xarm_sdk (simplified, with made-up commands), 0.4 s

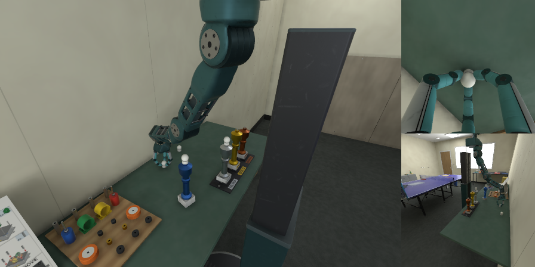R 514 -185 29, 0 0 -100, -52 86 0, 23, tips 0 -20 152, 18 10 151, -17 10 151. Base. Camera -135 461 697, 47 -75 -47, -85 -53 1
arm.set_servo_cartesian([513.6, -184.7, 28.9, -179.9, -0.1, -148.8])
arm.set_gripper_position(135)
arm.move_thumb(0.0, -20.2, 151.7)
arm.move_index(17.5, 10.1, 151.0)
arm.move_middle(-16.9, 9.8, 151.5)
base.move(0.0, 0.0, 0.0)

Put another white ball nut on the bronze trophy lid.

arm.set_servo_cartesian([503.7, -196.2, 49.8, -180.5, -0.2, -150.3])
arm.set_gripper_position(49)
arm.move_thumb(0.0, -2.1, 142.8)
arm.move_index(-4.4, -2.3, 137.8)
arm.move_middle(6.1, -3.7, 137.0)
